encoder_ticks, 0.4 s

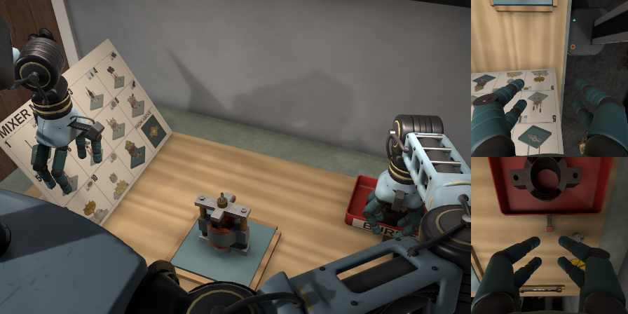R joints 91 54 -102 70 -85 79 -71, 552 -393 103, 0 0 -100, -6 -100 0, 26, tips 18 -21 131, 19 21 131, -19 21 131, -19 -20 130. L joints 103 59 -94 124 -80 92 -119, 391 193 215, 1 0 -100, -100 6 -1, 74, tips 18 45 131, 19 -45 131, -19 -45 131, -19 45 131. Torso joints 754. Base. Camera -116 -324 780, 72 27 -64, 34 -94 -1
3082,2664,885,2840,1076,2951,1235,26,18,-21,131,19,21,131,-19,21,131,-19,-20,130,3221,2720,983,3455,1132,3097,699,74,18,45,131,19,-45,131,-19,-45,131,-19,45,131,754,0,0,2048

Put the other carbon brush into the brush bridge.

3068,2646,874,2812,1087,2942,1219,26,18,-21,131,19,21,131,-19,21,131,-19,-21,130,3220,2720,982,3455,1130,3095,699,75,18,46,131,19,-45,131,-19,-45,131,-19,45,131,755,0,0,2048
